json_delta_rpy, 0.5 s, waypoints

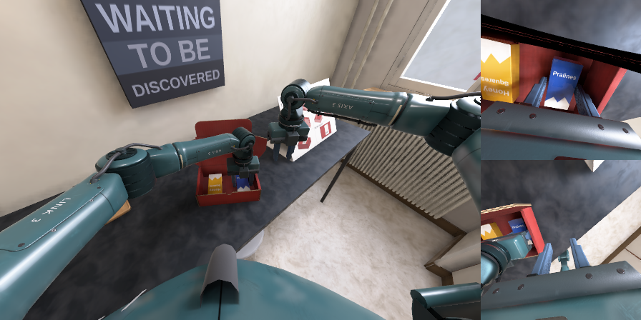R 513 -186 159, 1 -1 -100, 3 -100 1, 35. L 518 -51 25, 0 0 -100, 2 -100 0, 54. Base. Camera 112 -7 517, 74 -6 -67, -9 -100 0

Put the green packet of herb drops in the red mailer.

{"right": {"position": {"x": -0.1, "y": -0.2, "z": -0.2}}, "left": {"position": {"x": -9.6, "y": 64.0, "z": 85.7}, "rotation": {"roll": 0.0, "pitch": 0.2, "yaw": 0.4}}, "base": {"forward": 0.0, "left": -0.1, "turn_left": 0.0}}
